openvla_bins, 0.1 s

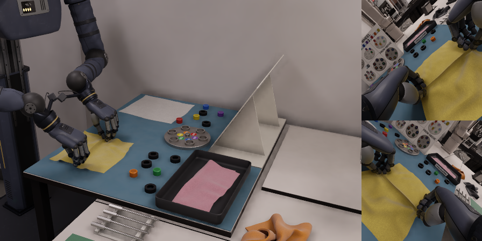R -328 120 1290, -1 86 51, 100 5 -7, 0, tips 15 41 122, 21 54 124, 4 56 124, -13 52 121, -27 54 109. L -267 60 1444, 7 92 37, -87 -13 47, 0, tips 15 -43 123, 21 -57 125, 4 -56 125, -13 -52 122, -28 -54 109. Base. Camera 670, 2 -91 -41

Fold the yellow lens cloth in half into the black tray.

128 128 128 128 128 128 0 128 128 128 128 128 128 128 128 128 128 128 128 128 128 128 128 128 128 128 128 128 0 128 128 128 128 128 128 128 128 128 128 128 128 128 128 128 128 128 128
